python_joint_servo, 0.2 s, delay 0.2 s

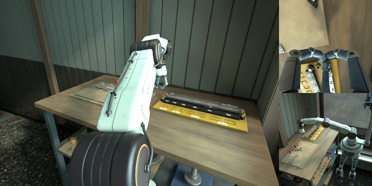R joints 79 59 36 17 79 50, 151 -686 56, 10 -4 -99, -65 -76 -4, 15, tips 0 -18 132, 10 6 132, -14 9 133. Torso joints 166. Base. Camera -182 171 414, 43 -81 -40, -88 -47 0
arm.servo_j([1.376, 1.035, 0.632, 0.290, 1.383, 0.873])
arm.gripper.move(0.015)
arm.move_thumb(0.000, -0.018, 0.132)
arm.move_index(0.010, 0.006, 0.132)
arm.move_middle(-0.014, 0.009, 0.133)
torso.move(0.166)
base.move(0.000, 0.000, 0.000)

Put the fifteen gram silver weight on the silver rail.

arm.servo_j([1.388, 1.027, 0.650, 0.154, 1.406, 1.420])
arm.gripper.move(0.000)
arm.move_thumb(0.000, -0.017, 0.132)
arm.move_index(0.009, 0.005, 0.131)
arm.move_middle(-0.011, 0.007, 0.131)
